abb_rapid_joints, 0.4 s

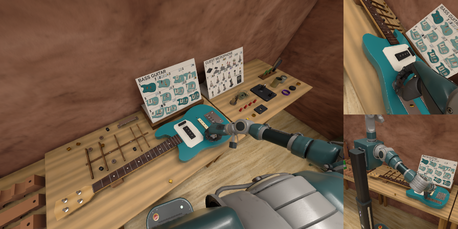R joints -13 73 -23 97 100 -28 -53, 384 -355 72, 0 0 -100, 74 68 0, 16, tips 15 32 124, 25 64 126, 7 63 125, -10 40 60, -21 40 54. Torso joints 855. Base. Head -17 53. Camera 122 -28 769, 58 -18 -80, -30 -95 0
MoveAbsJ [-12.5,72.9,-23.4,96.8,99.6,-28.3,-53.1], vmax, fine, tool0;
g_MoveTo 16.0;
Set_thumb [15.2,32.2,123.8];
Set_index [25.0,63.9,126.1];
Set_middle [6.6,62.6,124.8];
Set_ring [-9.9,40.4,59.6];
Set_little [-20.8,39.8,54.3];
Set_torso [855.2];
Set_base [0.0,0.0,0.0];
Set_head [-17.3,52.8];

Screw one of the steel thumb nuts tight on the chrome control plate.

MoveAbsJ [-21.9,72.0,-16.7,103.9,59.6,-21.0,-0.3], vmax, fine, tool0;
g_MoveTo 1.1;
Set_thumb [16.7,47.7,118.9];
Set_index [22.3,52.4,122.7];
Set_middle [6.2,55.3,121.8];
Set_ring [-9.9,41.3,56.6];
Set_little [-20.7,39.8,52.3];
Set_base [-0.1,-0.1,0.0];
Set_head [-17.4,52.8];
